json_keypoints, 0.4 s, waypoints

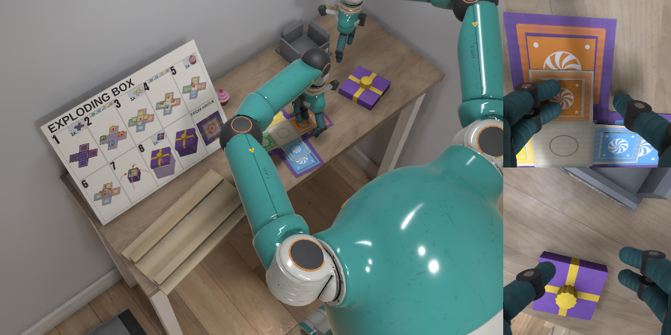R 600 -321 887, -1 -1 -100, 59 -80 0, 57, tips 0 -38 145, 12 37 146, -12 37 146. L 485 -124 803, -6 1 -100, -100 7 6, 47, tips 0 33 146, 12 -32 146, -12 -32 146. Base. Camera -162 503 2021, 43 -29 -85, -56 -83 0
{"right": {"points": [601.7, -319.6, 1006.7, 577.1, -289.5, 886.8, 623.0, -351.6, 886.7], "thumb": [0.0, -37.7, 145.3], "index": [11.5, 36.7, 146.2], "middle": [-11.5, 36.5, 146.3]}, "left": {"points": [491.8, -125.6, 923.2, 451.5, -121.7, 805.4, 518.4, -126.4, 801.5], "thumb": [0.0, 32.6, 145.9], "index": [11.5, -31.8, 146.3], "middle": [-11.5, -31.5, 146.3]}, "base": [0.0, 0.0, 0.000]}

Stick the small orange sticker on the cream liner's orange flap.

{"right": {"points": [601.7, -319.3, 1007.6, 577.0, -289.0, 887.6, 623.2, -351.6, 887.5], "thumb": [0.0, -38.0, 145.4], "index": [11.5, 37.1, 146.2], "middle": [-11.5, 36.9, 146.3]}, "left": {"points": [479.4, -124.8, 919.8, 438.5, -120.7, 802.2, 505.4, -125.4, 797.9], "thumb": [0.0, 32.9, 145.2], "index": [11.5, -31.3, 146.6], "middle": [-11.5, -31.2, 146.4]}, "base": [-0.1, 0.0, 0.000]}
